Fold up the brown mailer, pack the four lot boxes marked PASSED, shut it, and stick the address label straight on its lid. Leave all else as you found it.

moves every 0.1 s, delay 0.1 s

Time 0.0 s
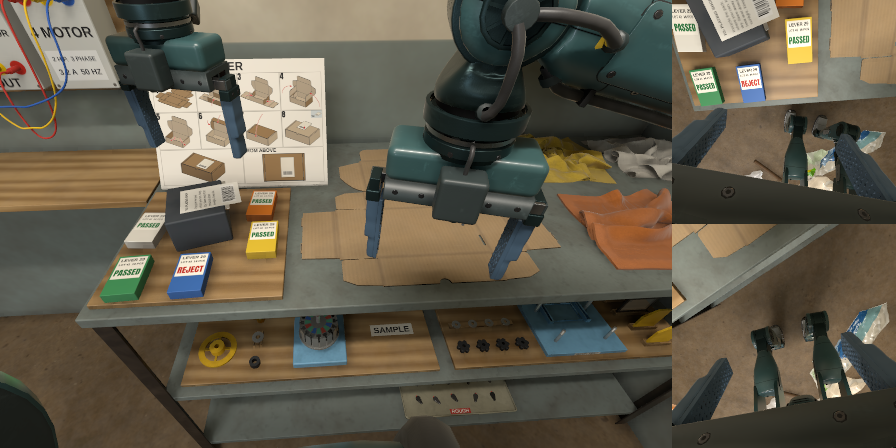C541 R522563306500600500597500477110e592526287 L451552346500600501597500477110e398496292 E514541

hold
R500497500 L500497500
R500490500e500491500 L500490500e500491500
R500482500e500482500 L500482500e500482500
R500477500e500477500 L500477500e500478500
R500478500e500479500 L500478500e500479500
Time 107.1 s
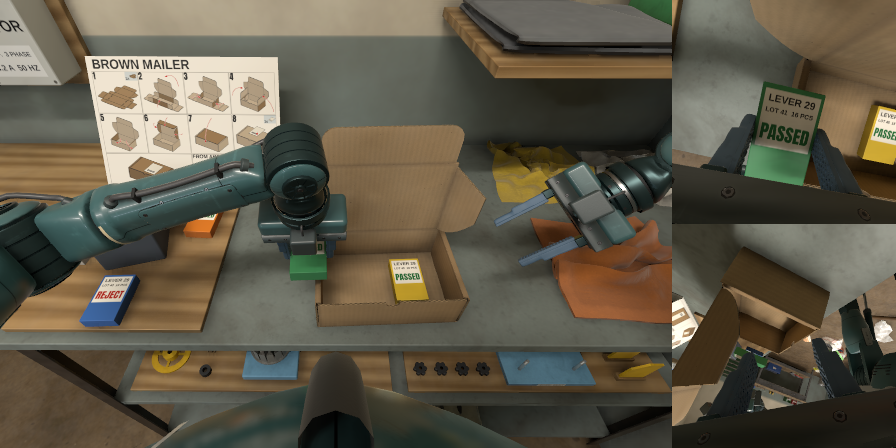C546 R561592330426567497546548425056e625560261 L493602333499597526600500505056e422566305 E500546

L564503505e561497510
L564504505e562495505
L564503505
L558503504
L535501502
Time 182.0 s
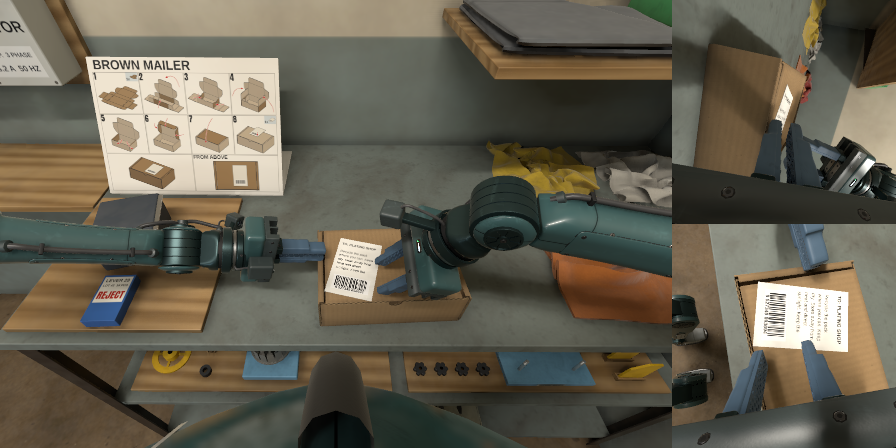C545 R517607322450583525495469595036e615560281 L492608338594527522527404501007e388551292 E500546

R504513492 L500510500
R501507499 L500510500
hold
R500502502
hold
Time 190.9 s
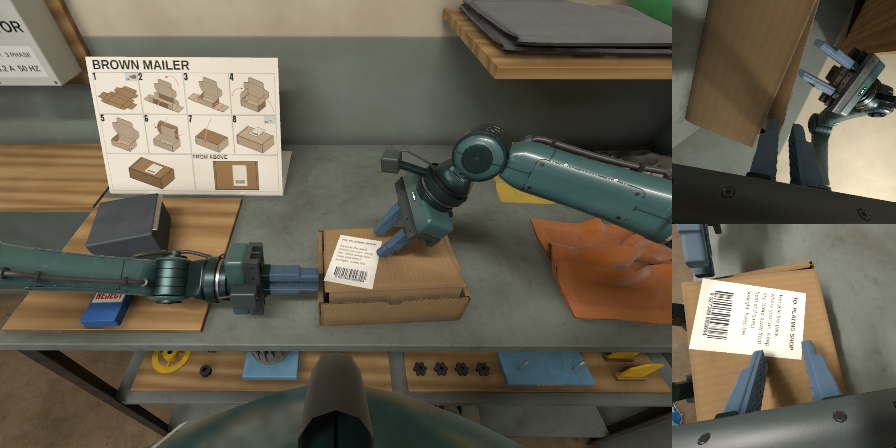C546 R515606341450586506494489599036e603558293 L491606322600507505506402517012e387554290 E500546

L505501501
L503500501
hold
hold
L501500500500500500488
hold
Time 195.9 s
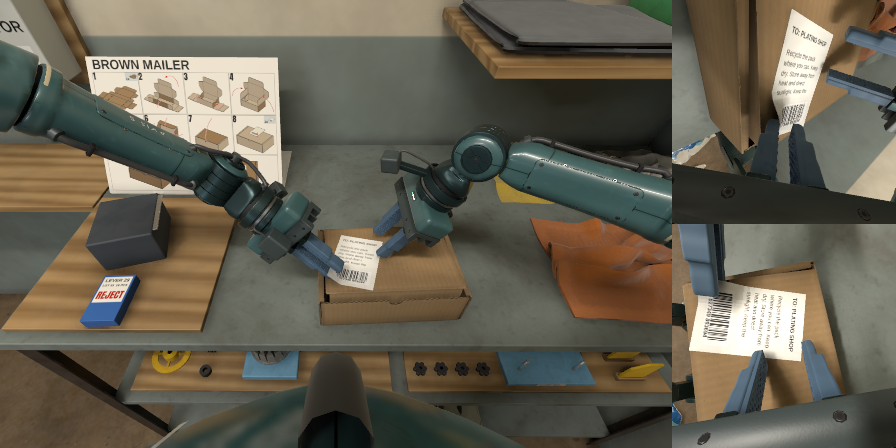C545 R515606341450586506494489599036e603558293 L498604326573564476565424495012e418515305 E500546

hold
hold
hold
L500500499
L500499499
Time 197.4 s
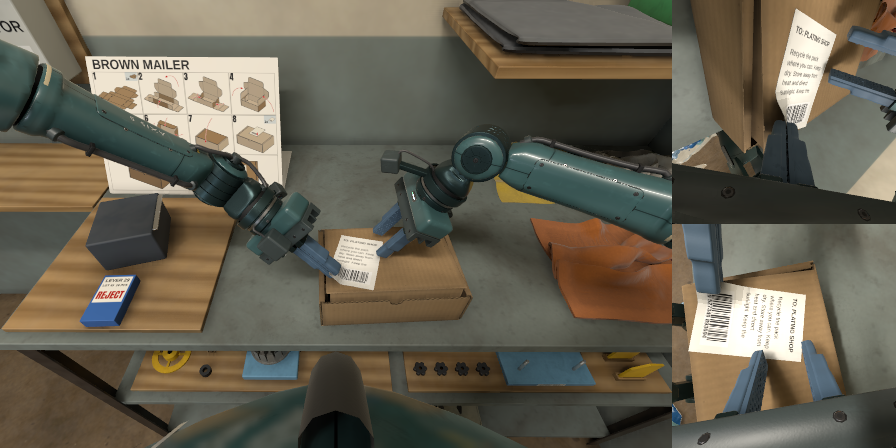C545 R516606341450586506494489599036e603559293 L497604325573564476565424495000e418515305 E500546

R500504500 L500499501496500501500
R500503500 L500498501493501502500e504505503
R500503500 L500498501491501502500
R500504500 L500498501491500501500
R500504500 L501498501491500501500
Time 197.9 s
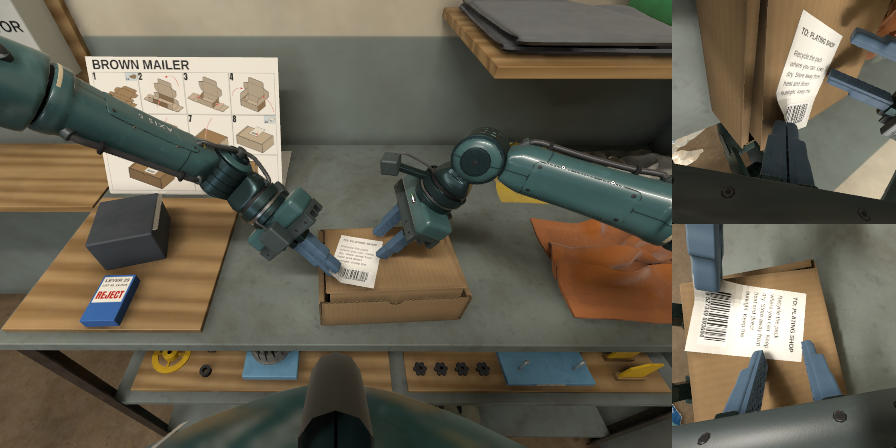C545 R515607341449586506494490599036e603559293 L497604326571563468567426504000e420517306 E500546

R500505500 L501498501492501502500
L500499501495501501500
hold
hold
L500499500
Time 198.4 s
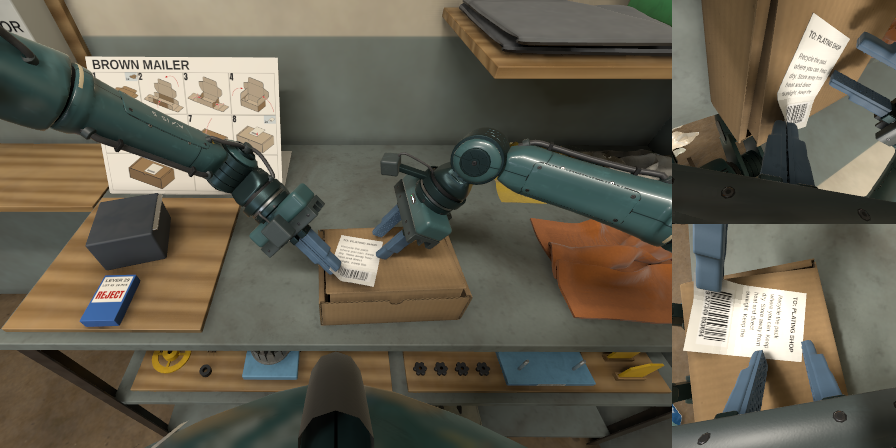C545 R515607341449586506494490599036e603559293 L497603326570561463568428509000e422517307 E500546

R500503500
R500500500 L500500500501500499500
R501496499 L500500500502499499500
R505493495 L500501500502499499500
R510491489
R510494484 L500500500500499498500
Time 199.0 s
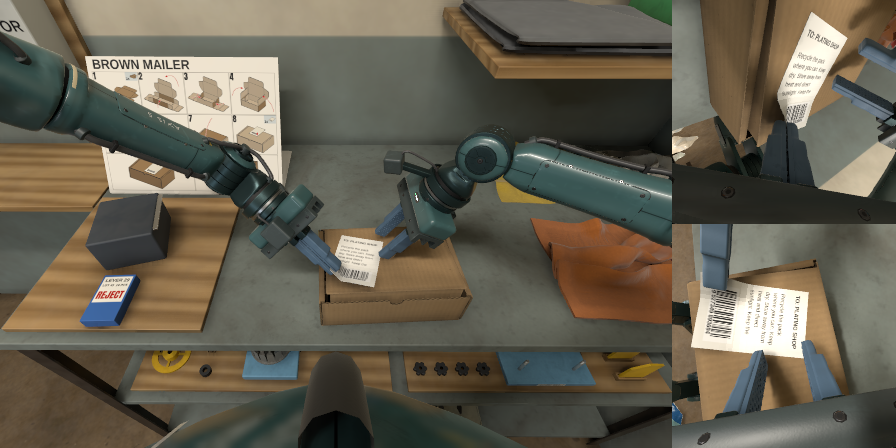C545 R518604338450586506494489599036e606558291 L497603326571561465567427508000e421517307 E500546

R507499483 L500500500499499497500
R503504489 L500500501498499496500
R501508496 L500500501497498496500
R500510499 L500499501497498496500
R500510500e500500500 L500499501497498496500
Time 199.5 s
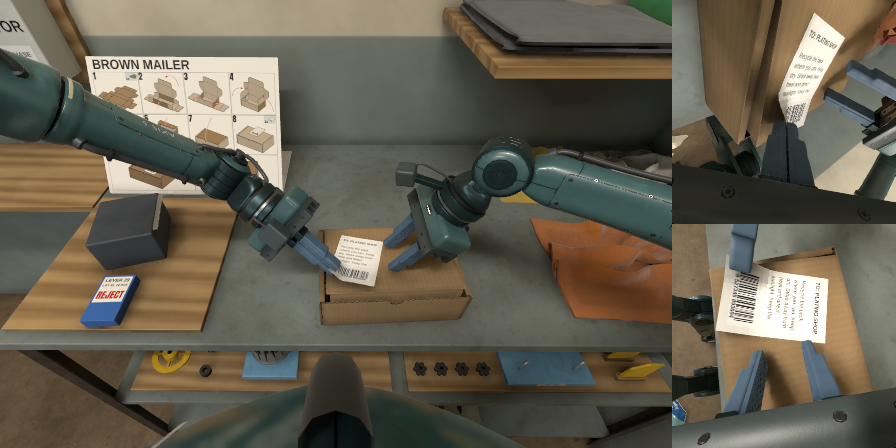C545 R519606333450586506494489599036e609559288 L497603326576555464562423512000e418521307 E500546

R500510501 L500499501497498496500
R500509501 L500499501497499496500
R500509501 L500499501497499497500
R500509501 L500498502497498497500
R500509501 L500498502497498496500
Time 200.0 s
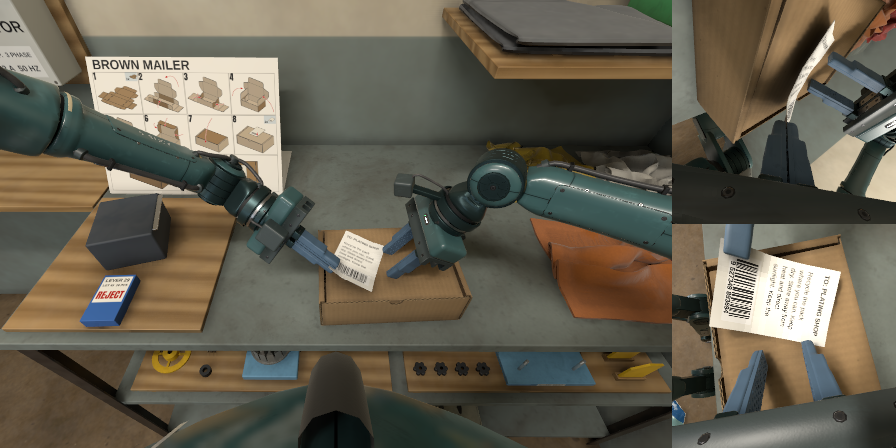C545 R519610333449586506494490599036e609559289 L497602327580548464556419519000e416525307 E500546

R500510501 L500499503497499496500
R500511501 L500500503498499498500
L500500501
R500511501501501499500
hold
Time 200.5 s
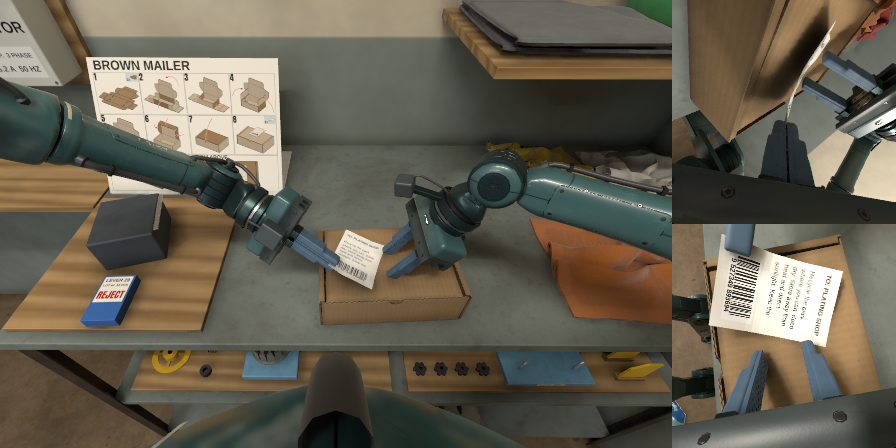C545 R519610334449586506494490599036e609560289 L497602327582544464553418522000e415527307 E500546

hold
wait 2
L500501502
L500501503
hold
hold
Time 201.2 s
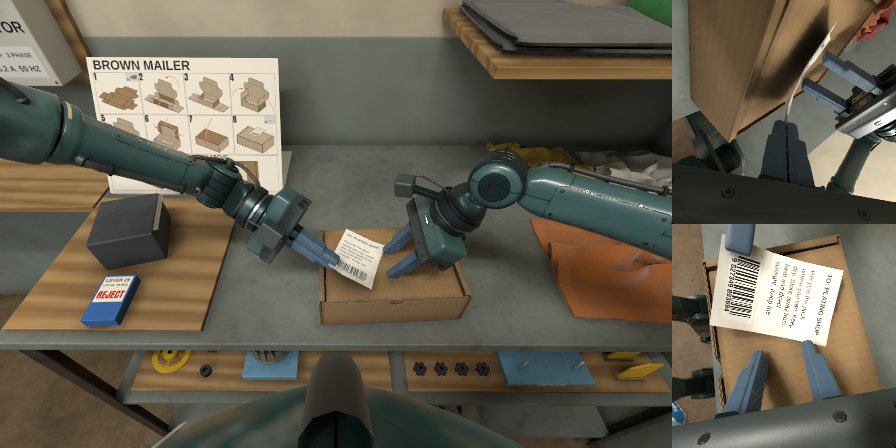C545 R519610334449586506494490599036e609560288 L497602328582544464553418522000e415527307 E500546

L500501501
hold
R500507501501500499492 L501499501501499498500
R502501501501501499500 L504496501504498495500
R506493505 L508494500507495492500
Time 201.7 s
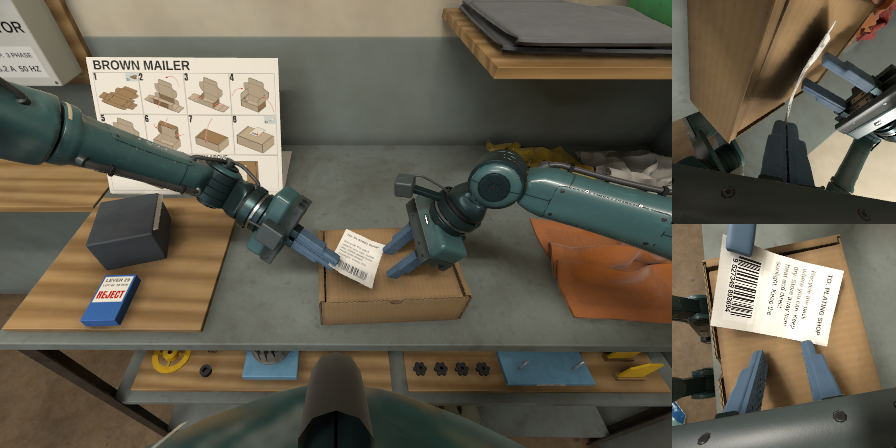C545 R520610333449586505494490599028e609559288 L498601328584542465551417521000e413527307 E500546

R511483506 L511493499509491491500
R515479509498500501500 L514494497510489492500
R518484517494500503500 L516498495510487494500
R515491519493500503500 L516503495508486496500
R507496510 L513506496507487498500
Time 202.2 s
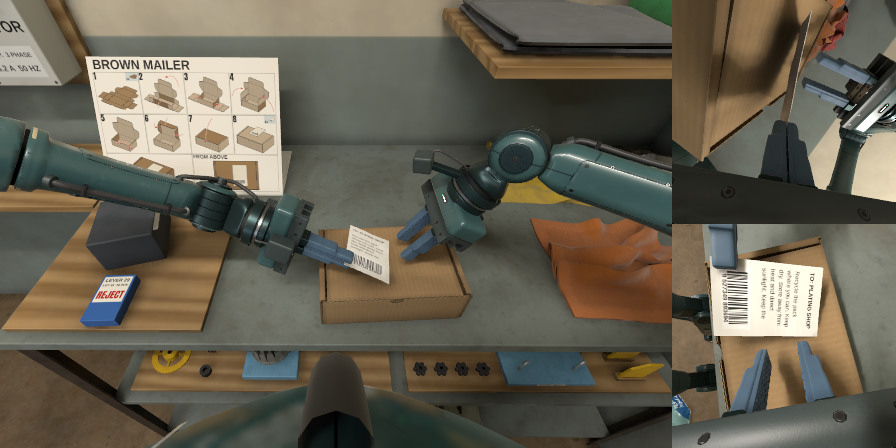C545 R527602339448585502496495600028e610556288 L505599326593534489536408514000e402535302 E500546

L508509497507491500500
L503511498506496502500
L500512500504499505500
L498512501504500508500
L498510500504501512500
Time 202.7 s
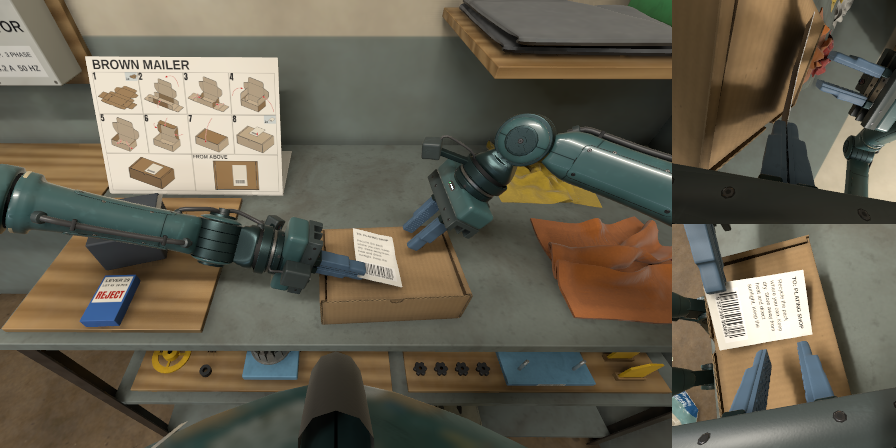C546 R528602340447585500495497600028e610556288 L508604325592539503538408508000e400540301 E500546

L499508499504501516500
L500506499503501518500
L501505500503500518500
L501503500502500513500
L500502500501500506500
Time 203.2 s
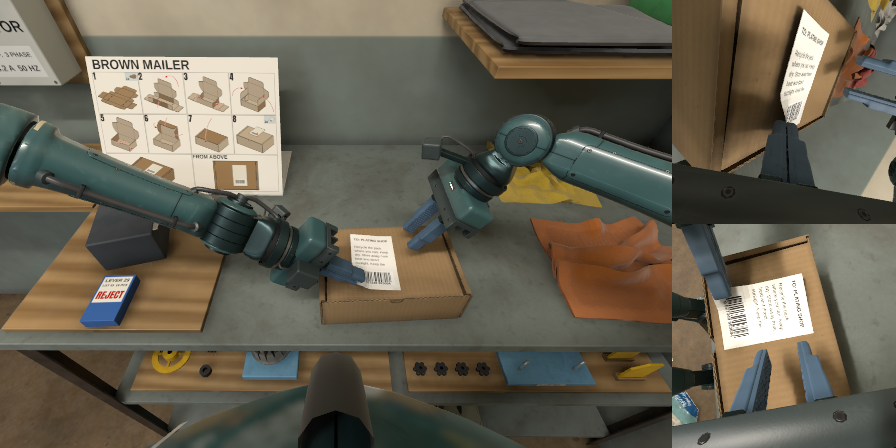C545 R528602340447585500495497600028e610556288 L508608325577563505563423501000e413522305 E500546

hold
hold
hold
hold
hold
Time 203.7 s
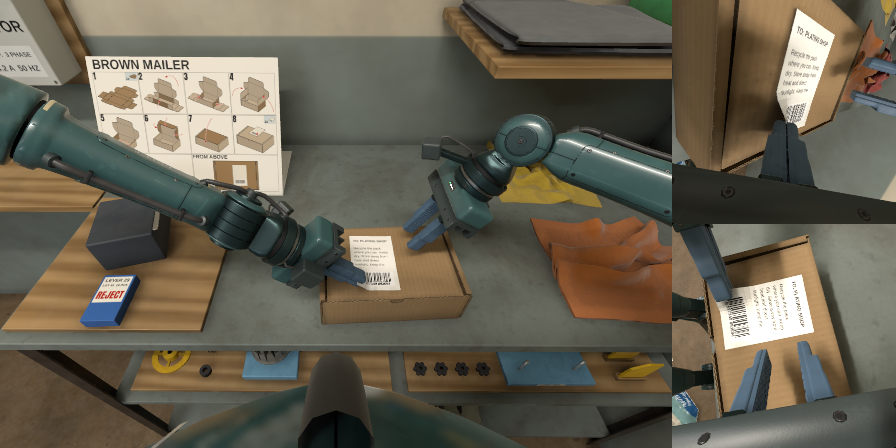C545 R528602340447585500495497600028e610556288 L507608325575565506565424501000e414521305 E500546

L500499499
hold
hold
hold
R492502499500499500500 L501500499500498500500
